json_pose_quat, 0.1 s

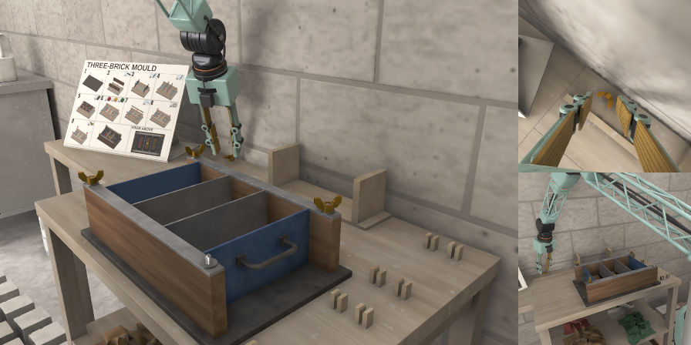R 1019 336 50, 30 14 -94, 41 -91 -1, 52. Base. Camera 164 -610 448, 68 65 -35, 69 -73 -2
{"arm": {"position": [1.019, 0.336, 0.050], "rotation": [0.038, -0.964, -0.207, -0.164], "gripper": 0.052}, "base": [0.000, 0.000, 0.000]}

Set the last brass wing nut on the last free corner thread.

{"arm": {"position": [1.024, 0.338, 0.036], "rotation": [0.038, -0.963, -0.206, -0.167]}}
